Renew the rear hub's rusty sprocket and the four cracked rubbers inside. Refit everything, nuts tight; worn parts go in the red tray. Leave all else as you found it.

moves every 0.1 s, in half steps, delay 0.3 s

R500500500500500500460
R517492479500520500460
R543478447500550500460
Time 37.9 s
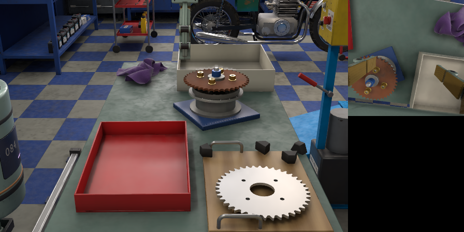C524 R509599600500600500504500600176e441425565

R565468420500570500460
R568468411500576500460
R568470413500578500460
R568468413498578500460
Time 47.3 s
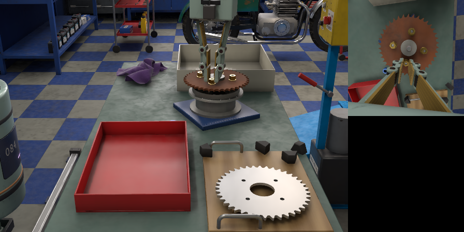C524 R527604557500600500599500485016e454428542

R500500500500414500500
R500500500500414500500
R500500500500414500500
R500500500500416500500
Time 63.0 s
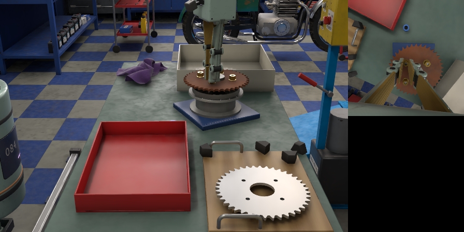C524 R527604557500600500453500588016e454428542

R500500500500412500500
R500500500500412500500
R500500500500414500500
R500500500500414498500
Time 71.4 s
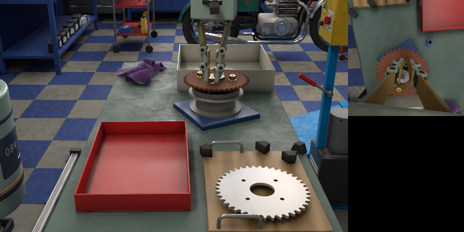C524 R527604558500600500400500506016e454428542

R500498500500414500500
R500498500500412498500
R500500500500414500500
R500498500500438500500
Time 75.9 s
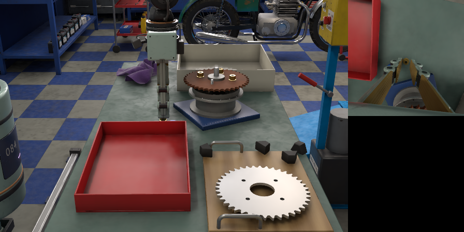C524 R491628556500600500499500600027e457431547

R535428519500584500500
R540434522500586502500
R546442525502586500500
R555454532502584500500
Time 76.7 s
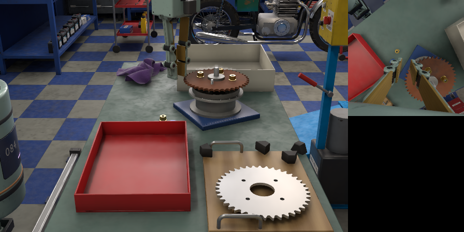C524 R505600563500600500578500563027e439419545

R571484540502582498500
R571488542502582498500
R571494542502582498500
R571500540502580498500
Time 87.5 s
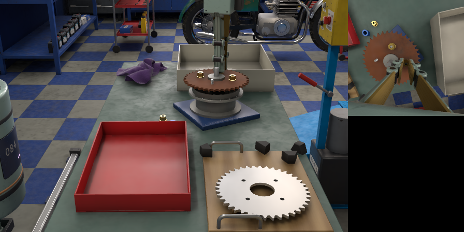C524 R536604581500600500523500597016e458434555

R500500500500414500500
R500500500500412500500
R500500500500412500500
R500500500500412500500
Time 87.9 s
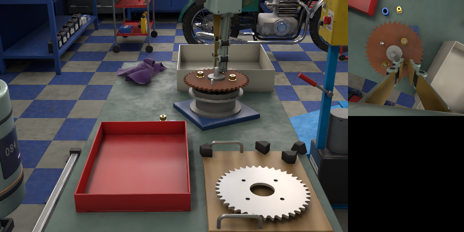C524 R536604581500600500462500592016e458434555

R500500500500414500500
R500500500500414500500
R500500500500414500500
R500500500500414500500
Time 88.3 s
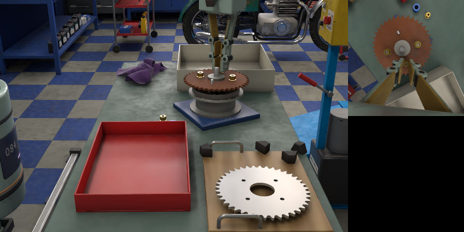C524 R536604581500600500419500559016e458434555

R500500500500414500500
R500500500500414500500
R500500500500412500500
R500500500500414500500
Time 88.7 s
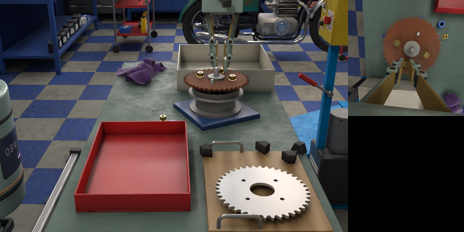C524 R536604581500600500400500494016e458434555

R500500500500414500500
R500500500500414500500
R500498500500412500500
R500498500500412500500
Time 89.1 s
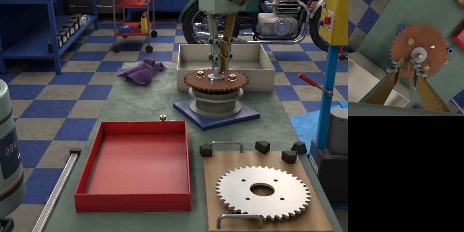C524 R536604581500600500418500443016e458434555

R500498500500412500500
R500498500500414500500
R500498500500418500510
R500500500500446500509
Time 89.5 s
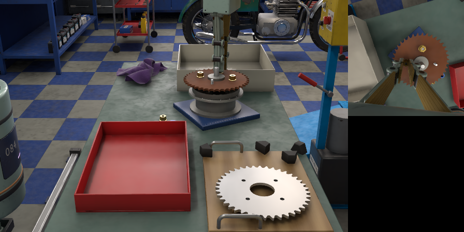C524 R536604581500600500474500403016e458434555

R500500500500476500500
hold
hold
hold
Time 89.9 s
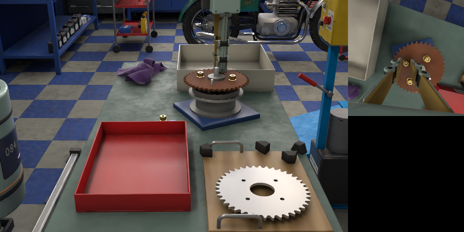C524 R536604581500600500513500401026e458434555

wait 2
R500500500500536500500
R500500500500570500500
R500500500500588500500
R500500500500588500500
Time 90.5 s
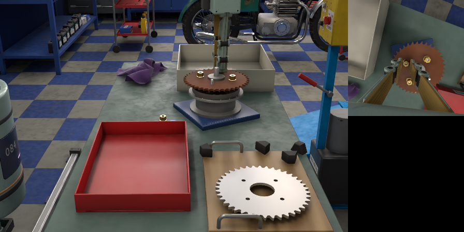C524 R536604581500600500513500401025e458434555

R500500500500588500500
R500500500500586500500
R500500500500586500500
R500500500500588500500
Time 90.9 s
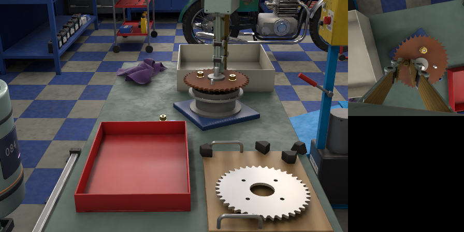C524 R536604581500600500453500412025e458434555

R500500500500586500500
R500500500500586500500
R500500500500588500500
R500500500500588500500
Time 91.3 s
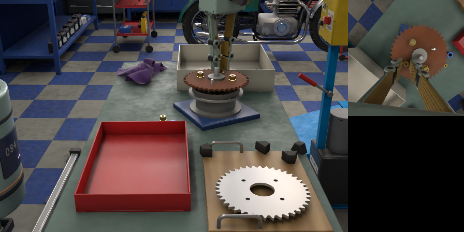C524 R536604581500600500410500456025e458434555

R500500500500586500500
R500500500500586500500
R500500500500586500500
R500500500500586500500
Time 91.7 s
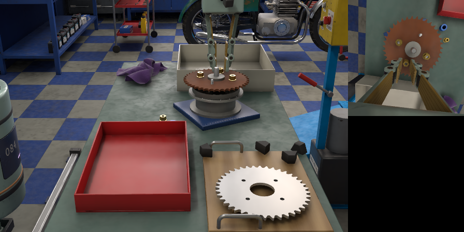C524 R536604581500600500401500516025e458434555

R500500500500586500500
R500500500500588500500
R500500500500588500500
R500500500500588500500
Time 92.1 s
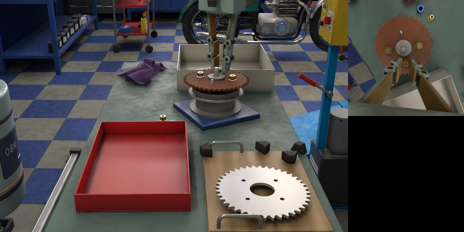C524 R536604581500600500424500565025e458434555

R500500500500586500500
R500500500500586500500
R500500500500588500500
R500500500500586500500
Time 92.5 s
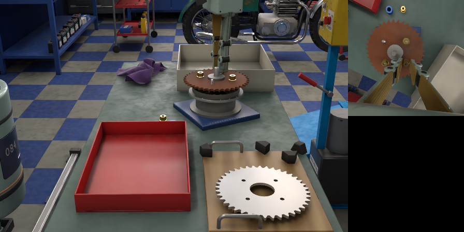C524 R536604581500600500484500599025e458434555

R500500500500586500500
R500500500502586500500
R500500500502588500500
R500500500500588500500
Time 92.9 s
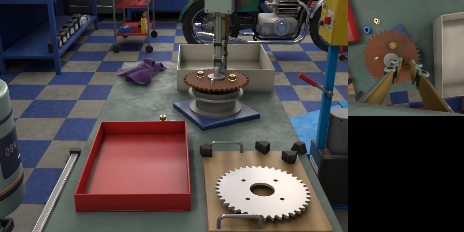C524 R536604581500600499544500590025e458434555

R500502500500588500500
R500502500500588500500
R500500500500588500500
R500500500500586500500
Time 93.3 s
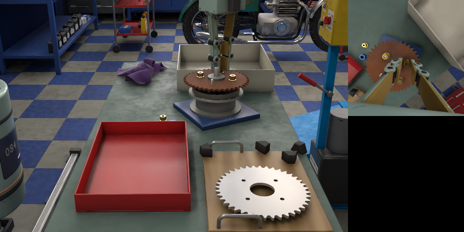C524 R536604581500600500588500547025e458434555

R500500500500586500500
R500500500500572500484
R500500500500538500500
R500500500
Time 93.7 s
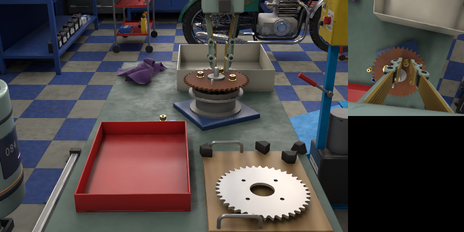C524 R535604581500600500599500486025e458434555

R500500500500500500500
hold
hold
R500500500500484500493
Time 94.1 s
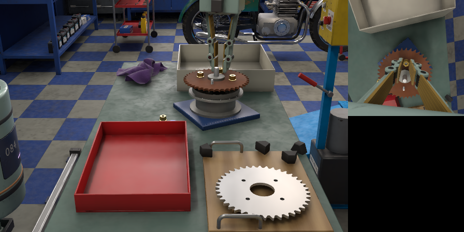C524 R536604581500600500593500462017e458434555

R500500500500452500500
R500500500500424500500
R500500500500414500500
R500500500500412500500
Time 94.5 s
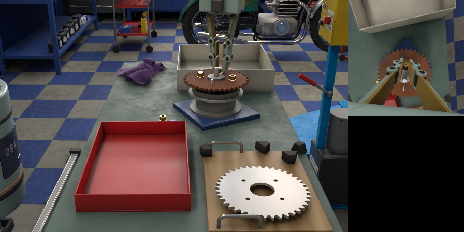C524 R536604581500600500595500469016e458434555

R500500500500414500500
R500500500500414500500
R500500500500412500500
R500500500500412500500
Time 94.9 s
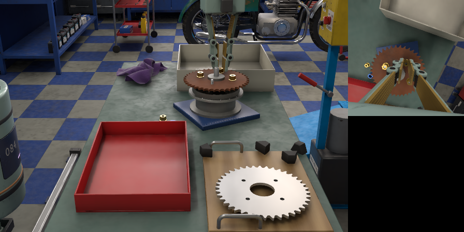C524 R536604581500600500598500522016e458434555

R500500500500412500500
R500500500500412500500
R500500500500414500500
R500500500498414500500
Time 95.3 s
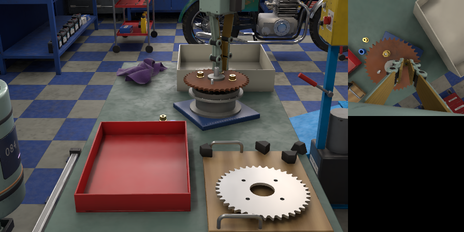C524 R536604581500600500560500580016e458434555

R498500500498414500500
R498500500500412500500
R500500500500412500500
R500500498500412500500
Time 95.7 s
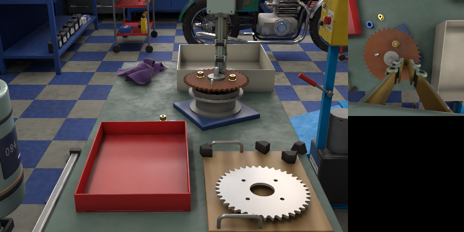C524 R536604581500600500503500600016e458434555

R500500498498414500500
R500500498500414500500
R500500500498414500500
R500500498500412500500
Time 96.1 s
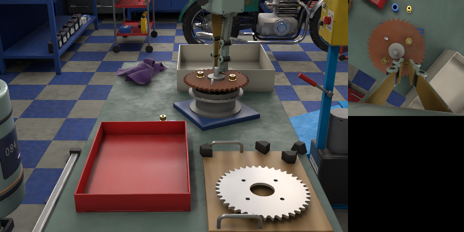C524 R536604581500600500443500582016e458434555

R500500500498412500500
R500500498500412500500
R500500500498412500500
R500500498500414500500
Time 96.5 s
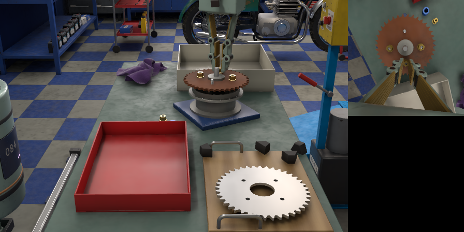C524 R536604581500600500409500541016e458434555

R500500500500414500500
R500500498500414500500
R500500500498412500500
R500500500498412500500
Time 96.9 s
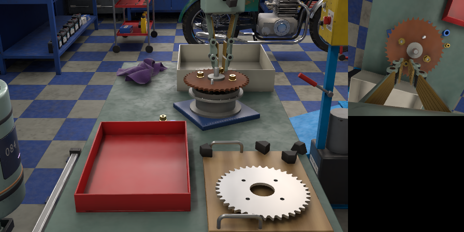C524 R536604581500600500404500473016e458434555

R500500500500414500500
R502498500500414500500
R502498500500412500500
R502498500500412500500
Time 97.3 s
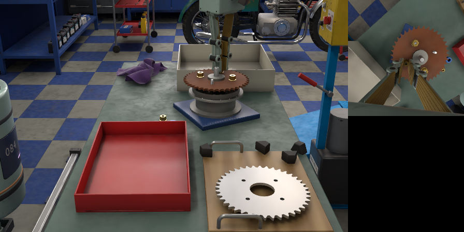C524 R535604581500600500438500422016e458434555

R500498500500416500510
R500500500500442500509
R500500500500474500500
hold
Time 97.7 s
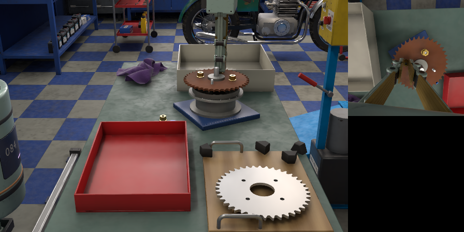C524 R536604581500600500495500400016e458434555

hold
hold
hold
hold
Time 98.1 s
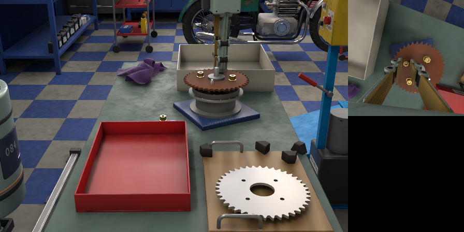C524 R536604581500600500514500401025e458434555

R500500500500534500500
R500500500500568500500
R500500500500588500500
R500500500500588500500
R500500500500588498500
R500500500500586498500
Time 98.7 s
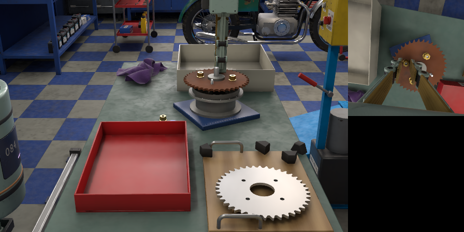C524 R536604581500600500483500401025e458434555

R500500500500586500500
R500500500500588500500
R500500500500588500500
R500498500500586500500
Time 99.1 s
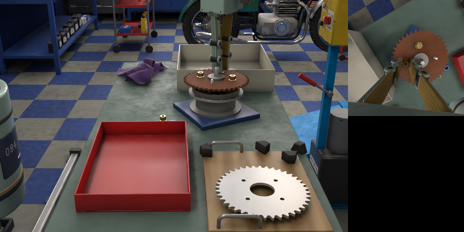C524 R536604581501600500434500425025e458434555

R500500500500586500500
R500502500500588500500
R500500500500588500500
R500500500500586500500
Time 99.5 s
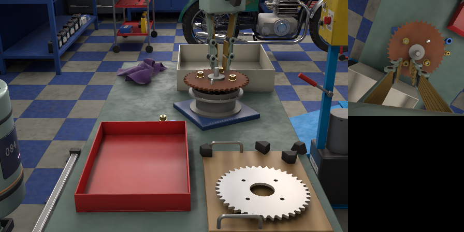C524 R536604581500600500401500485025e458434555

R500500500500586500500
R500500500500588500500
R500500500500588500500
R500500500500586500500
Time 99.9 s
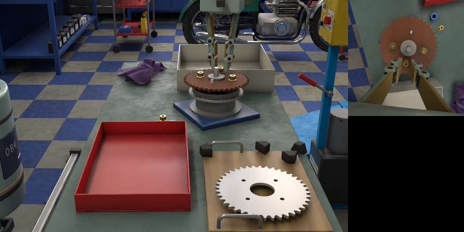C524 R536604581500600500411500545025e458434555

R500500500500586500500
R500500500500586500500
R500500500500588500500
R500500500500588500500
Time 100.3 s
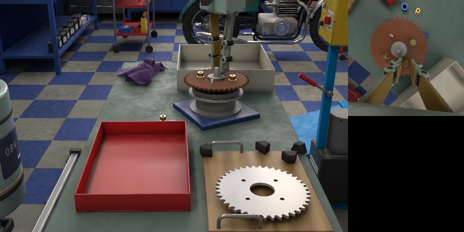C524 R536604581500600500454500589025e458434555

R500500500500586500500
R500500500500586498500
R500500500500586498500
R500500500500586500500
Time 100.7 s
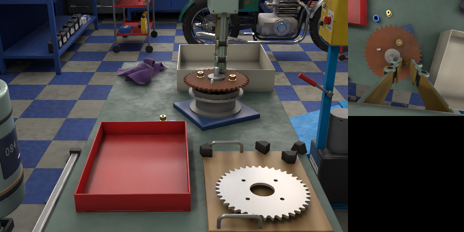C524 R536604581500600500507500600025e458434555

R500500500500588500500
R500500500500588500500
R500500500500586500500
R500500500500586500500
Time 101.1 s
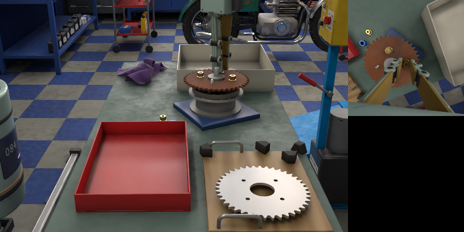C524 R536604581500600500570500572025e458434555

R500502500500586500500
R500500500500588500500
R500500500500588500500
R500500500500572498484
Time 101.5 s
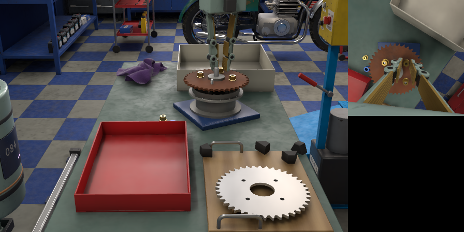C524 R536604581500600500598500518025e458434555

R500500500500538498500
hold
hold
hold
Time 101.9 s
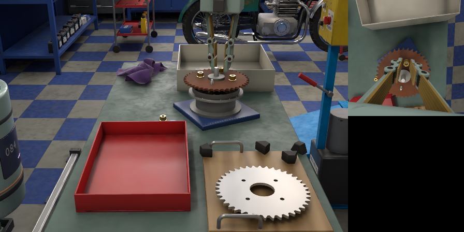C524 R536604581500600499593500463025e458434555

hold
R500500500500484500493
R500500500500452500500
R500500500500426500500
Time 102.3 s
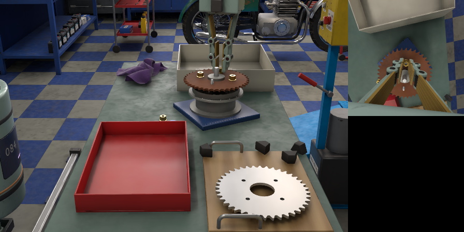C524 R536604581500600499593499462016e458434555

R500500500500416502500
R500500500500416502500
R500500500500414500500
R500500500500414500500
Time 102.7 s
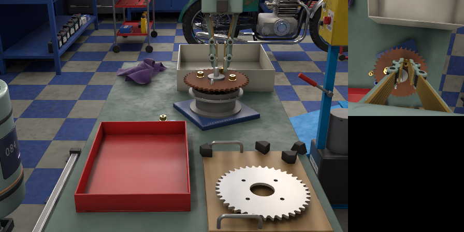C524 R536604581500600500600500506016e458434555

R500500500500414500500
R500500500500416500500
R500500500500416500500
R500500500500416500500
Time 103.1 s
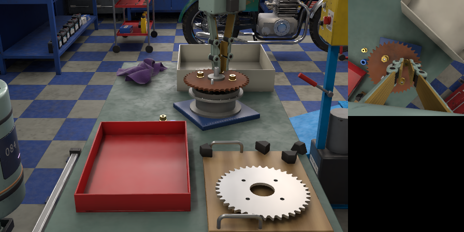C524 R536604581500600500578500562016e458434555

R500500500500414500500
R500500500500414500500
R500500500498414500500
R500500500500414500500
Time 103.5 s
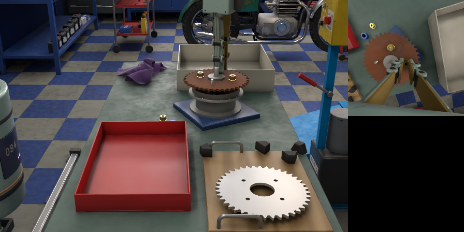C524 R536604581500600500529500596016e458434555

R500500500500416500500
R500500500500416500500
R500500500498414500500
R500500500500414500500
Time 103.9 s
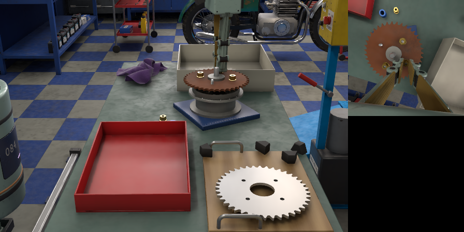C524 R536604581500600500469500595016e458434555

R500500500500414500500
R500500498500416500500
R500500500500414500500
R500500498500416500500
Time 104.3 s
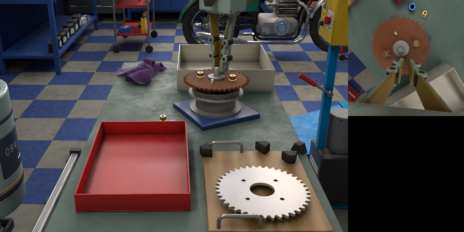C524 R536604581500600500425500566016e458434555

R500500500500416500500
R500500500500414500500
R500500500500414498500
R500500498500414498500
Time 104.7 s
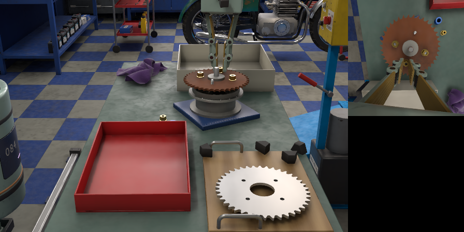C524 R536604581500600500401500511016e458434555

R500500498500414500500
R502500500500416500500
R500500500498416500500
R500496500500440500500
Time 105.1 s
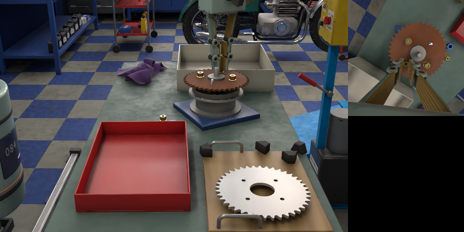C524 R535604581500600500417500445016e458434555

R500492500500472500500
R500490500
hold
hold
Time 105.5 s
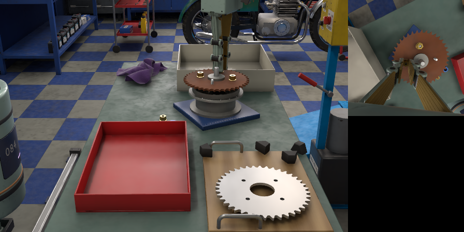C524 R536603581500600500447500415016e458434555

hold
R500472500
R496446501500504500500
R481442507500526500500
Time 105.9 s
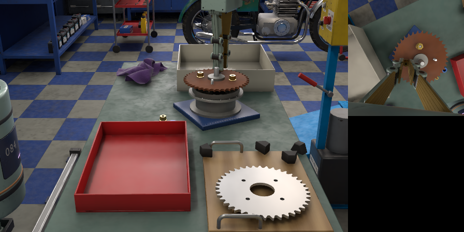C524 R536603581500600500447500415016e457433555

R468466515500550500500
R457494523500568502500
R451510525500576502500
R449522524500580502500
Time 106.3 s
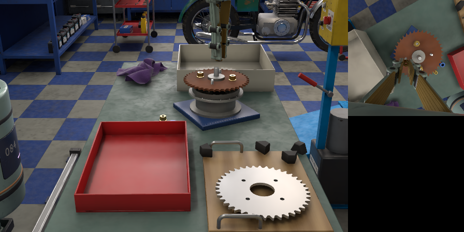C524 R532593582501600500433501426016e450428553

R447522524500580502500
R449522524500580502500
R453526523500580502500
R455528521500580502500
